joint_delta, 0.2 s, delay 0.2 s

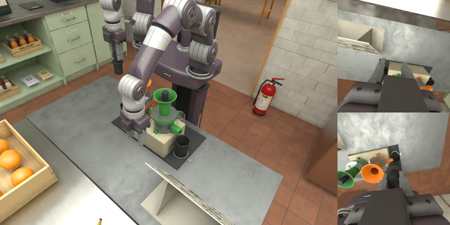R joints -21 -15 28 113 -1 55 18, 311 -94 426, 0 -1 -100, 6 -100 1, 30. L joints 7 25 29 77 0 48 -4, 501 243 303, 1 0 -100, 6 -100 0, 45. Torso joints 832. Base. Camera 810 648 903, -56 -47 -68, -68 74 4

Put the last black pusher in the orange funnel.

R312535496469510502682470 L500499500501500499500500 B500500500
